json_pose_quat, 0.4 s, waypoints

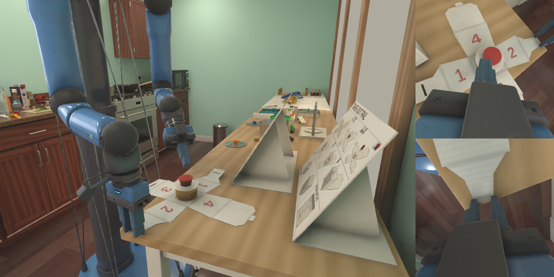R 433 -283 12, 0 4 -100, 100 -1 0, 25. L 409 -47 94, 62 -41 -67, -55 -84 0, 0. Base. Camera 870 -608 376, -54 80 -27, 83 56 -2
{"right": {"position": [0.433, -0.283, 0.012], "rotation": [0.013, -0.712, -0.702, -0.014], "gripper": 0.025}, "left": {"position": [0.409, -0.047, 0.094], "rotation": [0.117, 0.877, -0.260, 0.386], "gripper": 0.000}, "base": [0.000, 0.000, 0.000]}

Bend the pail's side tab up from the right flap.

{"right": {"position": [0.432, -0.282, 0.012], "rotation": [-0.018, -0.712, -0.702, 0.012], "gripper": 0.015}, "left": {"rotation": [0.116, 0.877, -0.261, 0.386], "gripper": 0.004}}
